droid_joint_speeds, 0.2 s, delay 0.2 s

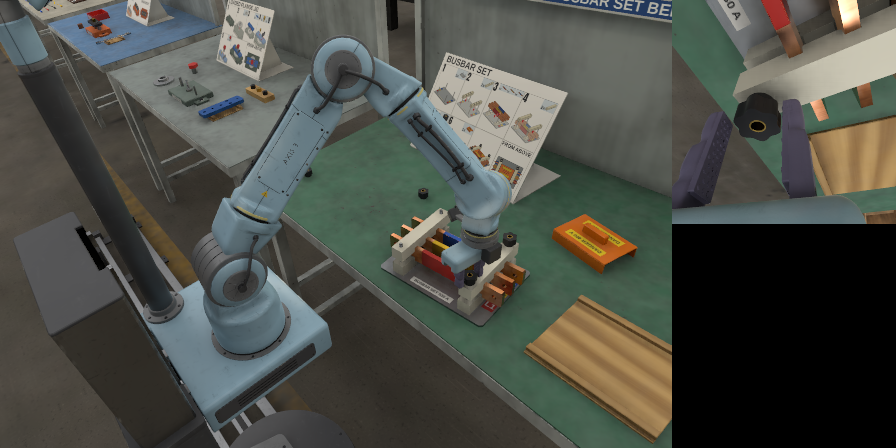R joints 8 38 -34 112 20 46 24, 459 -253 106, 0 0 -100, 99 -12 0, 40. Torso joints 564. Camera -119 -666 824, 42 65 -63, 78 -62 -12

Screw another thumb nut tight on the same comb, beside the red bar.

[0.44, -0.16, 0.65, 0.12, -0.54, -0.23, -1.60, 0.45, 0.000]
